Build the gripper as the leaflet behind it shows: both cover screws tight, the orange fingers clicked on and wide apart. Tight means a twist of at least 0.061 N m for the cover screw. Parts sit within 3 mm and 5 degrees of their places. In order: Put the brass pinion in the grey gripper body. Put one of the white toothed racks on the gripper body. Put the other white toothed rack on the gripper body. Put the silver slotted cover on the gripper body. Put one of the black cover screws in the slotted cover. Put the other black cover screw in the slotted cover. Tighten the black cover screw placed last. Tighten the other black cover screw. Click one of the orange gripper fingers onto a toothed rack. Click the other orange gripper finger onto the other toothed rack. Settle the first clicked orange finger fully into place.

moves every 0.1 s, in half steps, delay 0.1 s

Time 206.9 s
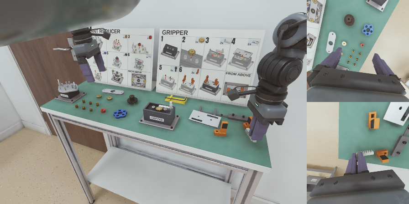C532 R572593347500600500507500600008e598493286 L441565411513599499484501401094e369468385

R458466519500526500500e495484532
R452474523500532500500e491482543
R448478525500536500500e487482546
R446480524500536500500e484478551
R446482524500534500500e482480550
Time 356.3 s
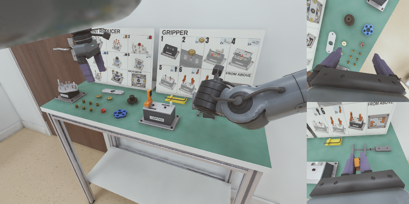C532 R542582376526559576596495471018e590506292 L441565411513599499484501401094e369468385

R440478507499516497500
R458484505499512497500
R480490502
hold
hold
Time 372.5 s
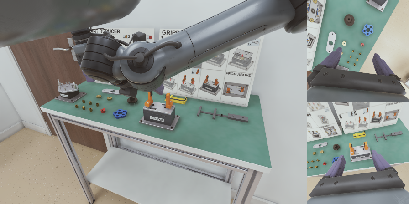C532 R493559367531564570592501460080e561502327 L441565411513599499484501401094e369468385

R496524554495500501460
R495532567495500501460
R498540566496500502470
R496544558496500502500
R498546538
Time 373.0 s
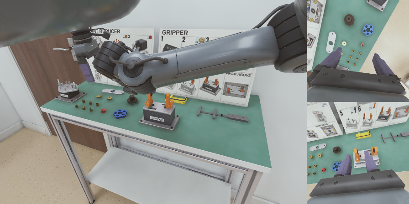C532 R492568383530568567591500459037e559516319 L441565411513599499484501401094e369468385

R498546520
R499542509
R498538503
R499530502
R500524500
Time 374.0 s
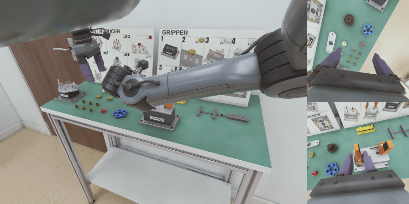C532 R492583387530568567591500459034e553525314 L441565411513599499484501401094e369468385

hold
R500500500
hold
hold
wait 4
R501500498503500499500
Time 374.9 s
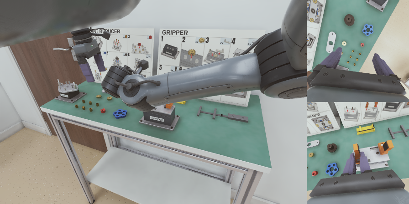C532 R492583387530568567591500459017e553525313 L441565411513599499484501401094e369468385

R501498498505498499500
R498498499505498499500
R498498499504500498500
R500500500504500498500
R500500500
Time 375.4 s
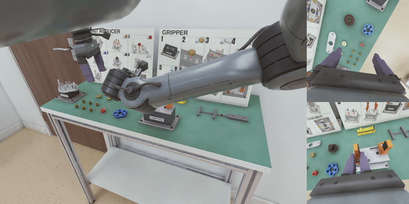C532 R492583387530565570592500460017e553522317 L441565411513599499484501401094e369468385

hold
hold
R500502500
R500506500
R500506500
R500508500
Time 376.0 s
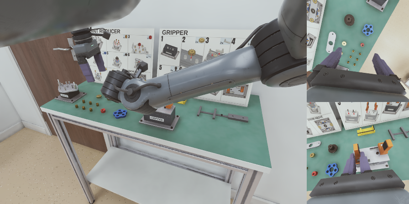C532 R492583387530564570592500460017e553521317 L441565411513599499484501401094e369468385

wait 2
R500506500
R500502500
R500498500
R500496500
R500496500
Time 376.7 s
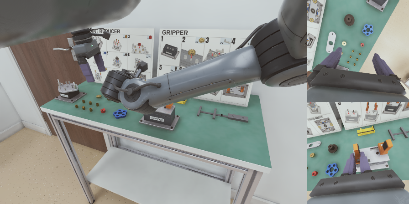C532 R492583387530564570592500460017e553521317 L441565411513599499484501401094e369468385

hold
R500498500
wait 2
R500500500
R500502500
hold
R497502501
R497504501
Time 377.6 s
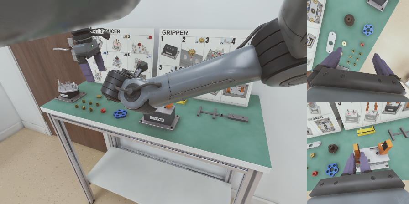C532 R492583387530564570592500460017e553521317 L441565411513599499484501401094e369468385

hold
hold
R499504502497500501514
R499504502497500501513
R500504500500500500500
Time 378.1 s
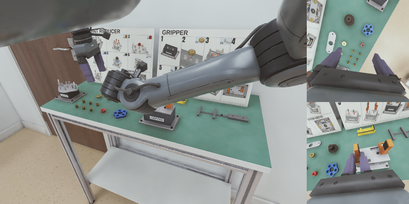C532 R492583387531565570592500460017e552522317 L441565411513599499484501401094e369468385

hold
hold
hold
hold
hold
R501490498
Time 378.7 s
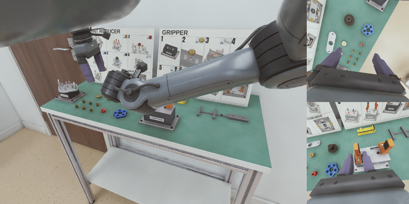C532 R492584387531565570592500460030e552522317 L441565411513599499484501401094e369468385

R500478496500500500540
R501464487500500500540
R502456473500500500540
R505446456500500500540e521456527
R507440446500500500540
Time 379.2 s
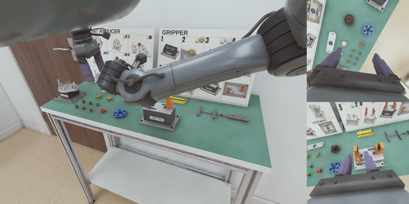C532 R492575382530565570592500460046e556518319 L441565411513599499484501401094e369468385

R507442441500500500527
R507448441
R505458452
R501470466
R501486482
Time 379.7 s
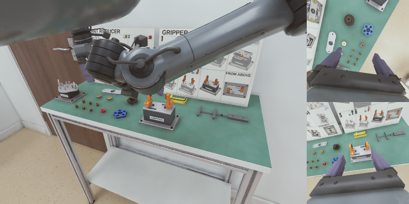C532 R494560367530565570592501460080e561502328 L441565411513599499484501401094e369468385

hold
R500500500
hold
hold
hold
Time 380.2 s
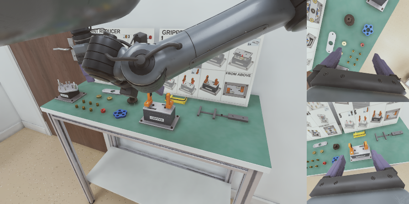C532 R493559366530565570592501460080e561501328 L441565411513599499484501401094e369468385

hold
hold
hold
hold
hold
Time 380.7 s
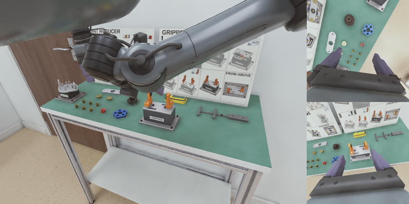C532 R493559366530565570592500460080e561501328 L441565411513599499484501401094e369468385

done
